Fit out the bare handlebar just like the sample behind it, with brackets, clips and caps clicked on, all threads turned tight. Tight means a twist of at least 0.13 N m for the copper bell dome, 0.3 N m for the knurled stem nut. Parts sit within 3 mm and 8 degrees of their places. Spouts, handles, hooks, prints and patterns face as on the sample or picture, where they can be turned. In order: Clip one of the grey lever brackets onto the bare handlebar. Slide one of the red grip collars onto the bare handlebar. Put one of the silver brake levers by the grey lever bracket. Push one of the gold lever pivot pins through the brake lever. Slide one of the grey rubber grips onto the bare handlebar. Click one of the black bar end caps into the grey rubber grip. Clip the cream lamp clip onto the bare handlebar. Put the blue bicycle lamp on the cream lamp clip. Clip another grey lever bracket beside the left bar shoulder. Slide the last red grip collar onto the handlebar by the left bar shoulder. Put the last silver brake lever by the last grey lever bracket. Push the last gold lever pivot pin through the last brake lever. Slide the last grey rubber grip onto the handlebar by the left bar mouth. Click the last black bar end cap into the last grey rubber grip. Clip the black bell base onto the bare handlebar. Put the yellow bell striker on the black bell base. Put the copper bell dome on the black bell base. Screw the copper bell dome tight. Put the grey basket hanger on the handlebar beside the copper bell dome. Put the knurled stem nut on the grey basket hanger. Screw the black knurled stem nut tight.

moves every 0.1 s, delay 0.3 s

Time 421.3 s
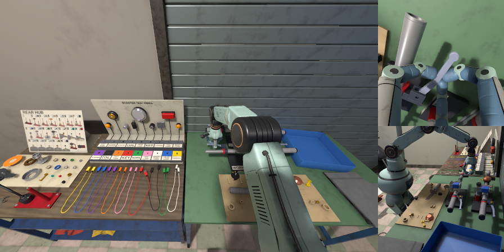C539 R539659395504600494505506600007t500486632i508506630m493507630e543562319

hold
hold
R500500500
hold
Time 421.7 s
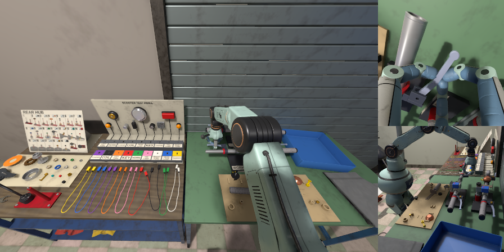C539 R540660395504600494505506600006t500486632i508506630m493507630e544563319

R501500500
hold
R500500500
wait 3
Rm500497499
Rt500502499i499499499m500498499
Rt500499500i501500500m500501500
Rt500497500i502501500m498501500
Rt500496500i504502500m496502500
Rt500496500i504502500
Rt500498500
hold
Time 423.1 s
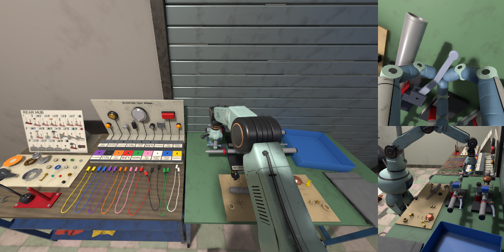C539 R539660395505600494505506600010t500484632i509507630m492508630e543563319

hold
hold
R501486500t500498500
R502474500
R502479500501500500500i501500501m497501501
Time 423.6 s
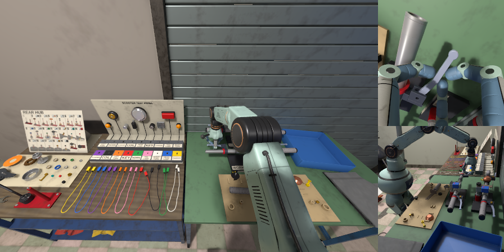C539 R539660395504600494505506600016t500482632i513509630m489509630e543563319

Rt500500501i503500502m496501502
R500500500t500501501
Rm497500501
R502500498t500501500
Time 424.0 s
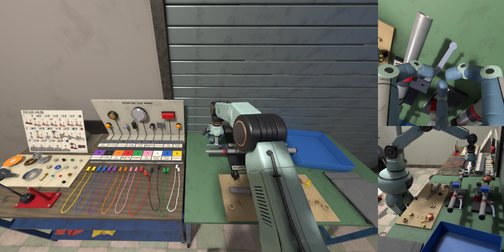C539 R540652395504600494505505600018t500480632i513509631m488509631e544559318

R516498490500501500500m499499501
R531496481500503500500
R543494473501505500500
R550493468501506500500
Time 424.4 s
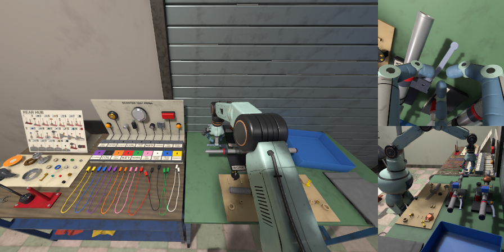C539 R541652394505600494505506600021t500481633i515509632m484510632e544559317

R551493467501506500500
R552493466500507500500
R552493466500508500500
R552494467500508500500
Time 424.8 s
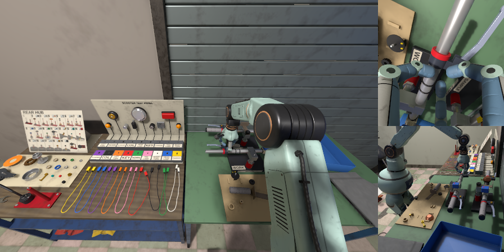C539 R557650384504600495512504599020t500481633i515509632m484509633e552547310

R552494467501509500500
R552494467501509500500
R552497467500509500500
R551502467500509500500
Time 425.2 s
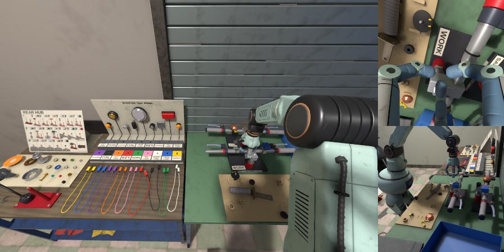C539 R583647368503600496524503597020t500481633i515509632m484509633e562538301

R550508468501510500500
R550513468501510500500
R549517468500509500500
R549518469500509500500
